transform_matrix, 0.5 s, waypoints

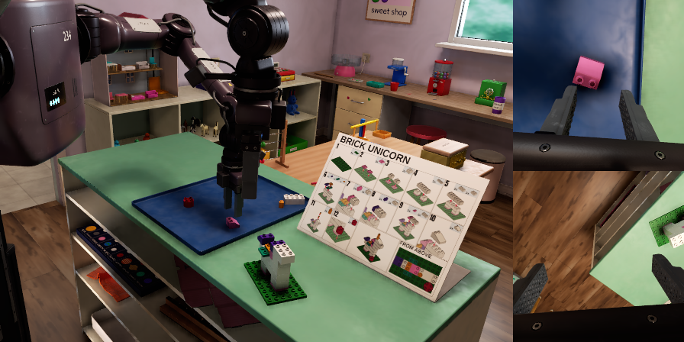R 488 -153 378, 0 0 -100, 0 100 0, 110. L 425 325 68, 0 0 -100, 59 -81 0, 44. Base. Camera 509 -782 644, -2 92 -38, 100 4 5
right matrix: -1.000 0.000 -0.003 0.488 0.000 1.000 -0.002 -0.153 0.003 -0.002 -1.000 0.378; gripper: 0.110
left matrix: 0.810 0.587 -0.002 0.425 0.587 -0.810 -0.005 0.325 -0.004 0.003 -1.000 0.068; gripper: 0.044
base: 0.000 0.000 0.000

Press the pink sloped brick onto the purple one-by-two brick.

right matrix: -1.000 0.000 -0.004 0.488 0.000 1.000 -0.001 -0.152 0.004 -0.001 -1.000 0.378
left matrix: 0.924 0.382 -0.003 0.418 0.382 -0.924 0.002 0.340 -0.002 -0.003 -1.000 0.051
